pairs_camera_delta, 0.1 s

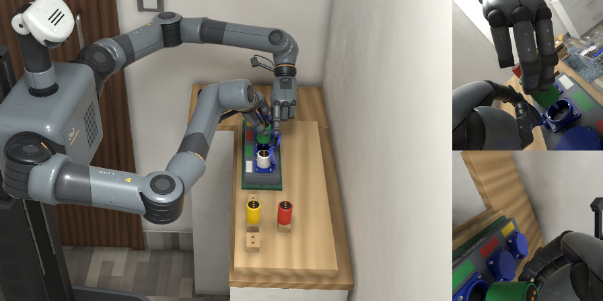R 103 -68 1689, 50 66 56, -6 -62 78, 29, tips 17 23 123, 26 69 125, 6 68 125, -14 43 56. L 153 -78 1762, -1 89 46, -2 -46 89, 0, tips 35 -77 95, 30 -110 120, 6 -40 64, -13 -38 59. Base. Camera 1175, 1 -77 -63

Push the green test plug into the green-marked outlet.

R: position x=+1 y=+0 z=+0 rotation rx=+0.0 ry=+0.6 rz=+0.5 grip=-15 thumb thumb_x=+4 thumb_y=+28 thumb_z=-9 index index_x=-1 index_y=-17 index_z=-5 middle middle_x=+0 middle_y=-13 middle_z=-5 ring ring_x=+0 ring_y=-1 ring_z=+0 | L: position x=+0 y=+0 z=+0 rotation rx=+0.0 ry=-0.1 rz=+0.0 thumb thumb_x=+1 thumb_y=+0 thumb_z=+0 index index_x=+0 index_y=+0 index_z=+0 middle middle_x=+0 middle_y=+0 middle_z=+1 ring ring_x=+0 ring_y=+0 ring_z=+1 | base forward=+0 left=+0 turn_left=+0.0
